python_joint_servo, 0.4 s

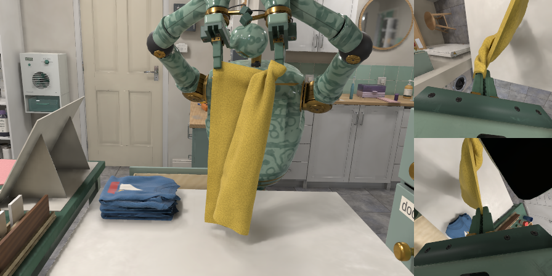R joints 133 13 -78 72 138 -118 11, 542 -17 1282, 42 18 -89, 90 1 43, 3. L joints 138 22 -86 77 147 -139 21, 546 146 1284, 42 16 -89, -90 -5 -43, 3. Torso joints 277. Base. Camera 1472 258 1346, -92 -29 -26, -31 95 3
right.servo_j([2.321, 0.220, -1.366, 1.259, 2.404, -2.062, 0.185])
right.gripper.move(0.003)
left.servo_j([2.401, 0.378, -1.504, 1.335, 2.572, -2.430, 0.364])
left.gripper.move(0.003)
torso.move(0.277)
base.move(0.000, 0.000, 0.000)

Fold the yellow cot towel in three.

right.servo_j([2.346, 0.217, -1.383, 1.232, 2.416, -2.106, 0.181])
right.gripper.move(0.000)
left.servo_j([2.396, 0.371, -1.514, 1.325, 2.568, -2.463, 0.329])
left.gripper.move(0.000)
base.move(0.000, 0.000, 0.001)
